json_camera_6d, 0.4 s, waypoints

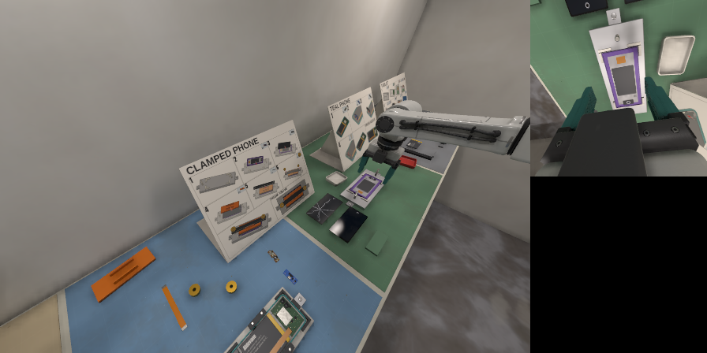R 400 -8 685, 0 76 65, -69 -47 55, 80. Base. Head -44 40. Camera 540, 0 -76 -65
{"arm": {"position": [0.400, -0.008, 0.685], "rotation": [-0.723, 0.453, -0.522, -0.691, -0.470, 0.550], "gripper": 0.080}, "base": [0.000, 0.000, 0.000], "head": [-0.763, 0.705]}

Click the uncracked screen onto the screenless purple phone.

{"arm": {"position": [0.310, 0.082, 0.594], "rotation": [-0.723, 0.449, -0.525, -0.691, -0.469, 0.551], "gripper": 0.080}, "base": [0.000, 0.000, 0.000], "head": [-0.763, 0.705]}
